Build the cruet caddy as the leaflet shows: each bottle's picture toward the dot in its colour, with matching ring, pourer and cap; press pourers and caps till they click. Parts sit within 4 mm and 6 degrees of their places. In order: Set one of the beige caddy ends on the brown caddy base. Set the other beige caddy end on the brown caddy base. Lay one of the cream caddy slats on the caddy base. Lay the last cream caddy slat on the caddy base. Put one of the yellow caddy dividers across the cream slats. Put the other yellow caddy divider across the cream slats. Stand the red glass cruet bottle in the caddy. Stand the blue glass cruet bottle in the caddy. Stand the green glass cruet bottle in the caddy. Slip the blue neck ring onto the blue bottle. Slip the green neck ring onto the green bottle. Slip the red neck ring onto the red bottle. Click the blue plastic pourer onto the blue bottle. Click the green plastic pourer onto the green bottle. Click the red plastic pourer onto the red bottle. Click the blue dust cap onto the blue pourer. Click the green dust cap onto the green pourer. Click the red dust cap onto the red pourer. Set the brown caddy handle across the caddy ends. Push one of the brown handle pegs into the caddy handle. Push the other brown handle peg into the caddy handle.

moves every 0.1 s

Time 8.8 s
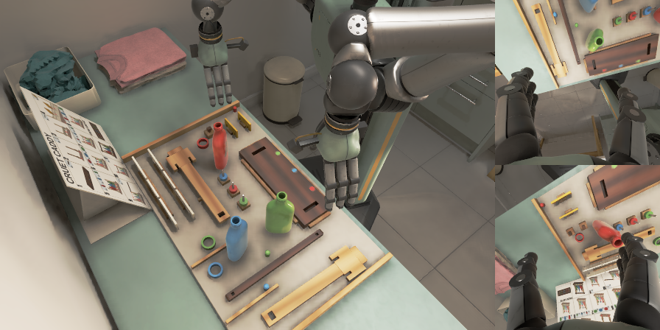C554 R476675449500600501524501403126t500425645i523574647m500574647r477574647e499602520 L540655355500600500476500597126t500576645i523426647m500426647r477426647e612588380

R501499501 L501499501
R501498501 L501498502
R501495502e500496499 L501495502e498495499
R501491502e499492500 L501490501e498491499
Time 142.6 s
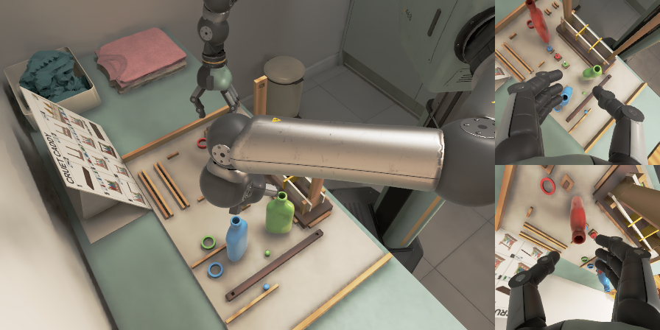C554 R477683425496597475599500484056t500462645i523536646m500536646r477536647e524596502 L500664350514583554597498477046t500533644i523469646m500469646r477468646e565585308

hold
hold
R502503502500501500500t500502500i500499500m500498500r500498500
R502508502500502500500t500501500i500500501m500499500r500499500
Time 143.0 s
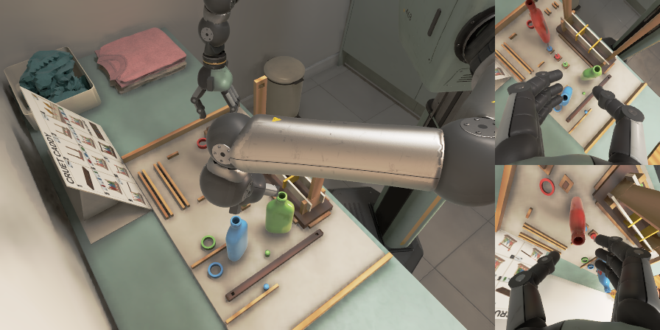C554 R477684425495597475599500483056t500462645i523536646m500536646r477536647e524596502 L500664350514583554597498477046t500533644i523469646m500469646r477468646e565585308

R502515503500503501500t500507499i500496500m500496500r500496500
R502520503500503501500t500501500i500499500m500499500r500499500
R502525503500503500500t500501500
R502528502t500510498i500494499m500494499r500494499
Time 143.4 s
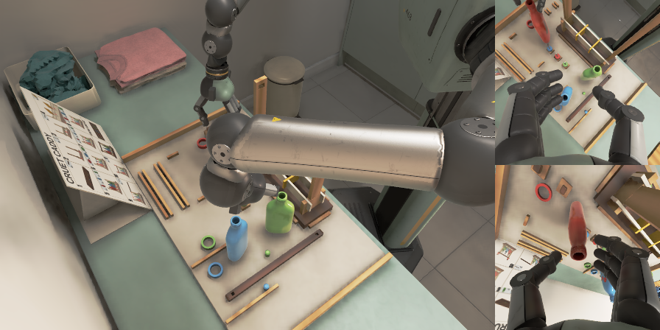C554 R478694426494597475598500478051t500465644i523534646m500534647r477534647e524602502 L500664350514583554597498477046t500533644i523469646m500469646r477468646e565585308

R502530502t500501501i500499500m500499500r500499500
R501529502t500504500i500497500m500497500r500497500
R501524501t500497501i500501500m500500501r500501500
R501518501t500501500i500499500m500499500r500499500
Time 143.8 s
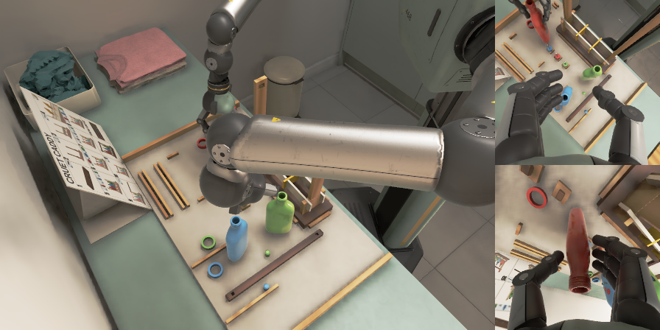C554 R478706426494597475598500479045t500469644i523531646m500531647r477531646e524609500 L500664350514583554597498477046t500533644i523469646m500469646r477468646e565585308

R501511501t500504500i500496500m500496500r500496500
R501505501t500508500i500492500m500492500r500492500
R501502501t500510500i500489500m500490500r500489500
Rt500502500i500499500m500499500r500499500
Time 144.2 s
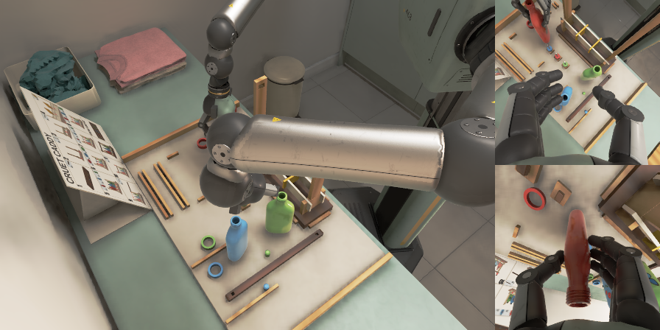C554 R478709426494597475598501479035t500474645i523525646m500526647r477525647e524611499 L500664350514583554597498477046t500533644i523469646m500469646r477468646e565585308

Rt500511496i500497499m500495498r500497499
Rt500522491i500493497m500490496r500492497
Rt500525489i500488496m500486495r500488496
R501498502r500488496
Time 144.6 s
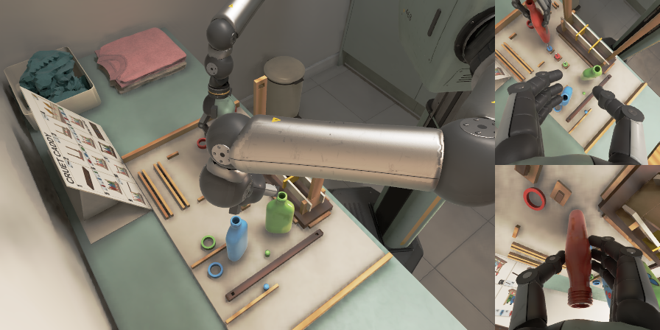C554 R478709426494597475598500479033t500476644i523524646m500526646r477525646e524611499 L500664350514583554597498477046t500533644i523469646m500469646r477468646e565585308

R501494502t500525490i500486496m500483496r500485496
R501489501
R502483500
R502480501
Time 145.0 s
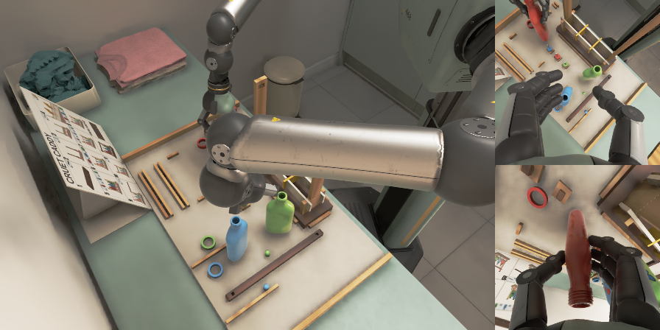C554 R478704426494597475598501479032t500476644i523524646m500526646r477525646e524609500 L500664350514583554597498477046t500533644i523469646m500469646r477468646e565585308

R502483501
R501487501
R501493501
R501497501
